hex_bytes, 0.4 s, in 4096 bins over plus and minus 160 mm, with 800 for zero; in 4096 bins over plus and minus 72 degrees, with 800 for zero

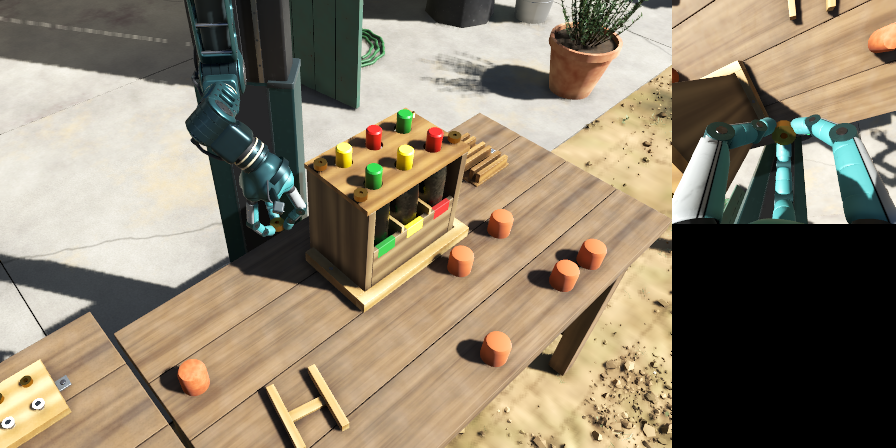R -113 787 766, 11 99 -1, -98 11 18, 20, tips 0 -19 150, 16 9 150, -16 9 150. Base. Camera 1037, 0 72 70, 100 0 0

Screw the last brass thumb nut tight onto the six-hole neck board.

6384C05F4876803634F5780080080080080080080080D7FA800800800
